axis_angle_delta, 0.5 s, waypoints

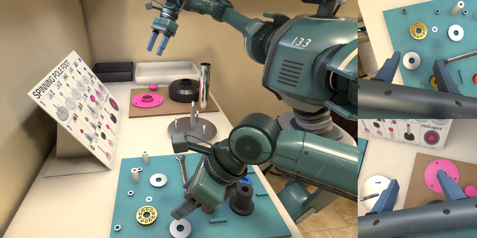R 476 -300 266, 46 21 -86, 42 -91 0, 71. L 460 292 111, 44 -25 -86, -50 -87 0, 61. Base. Camera 517 580 477, -14 -85 -52, -99 16 0

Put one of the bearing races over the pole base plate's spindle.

right position: 0.0 0.0 0.0
left position: 0.7 0.3 -8.4; rotation: -0.03 -0.02 -1.00 0.8
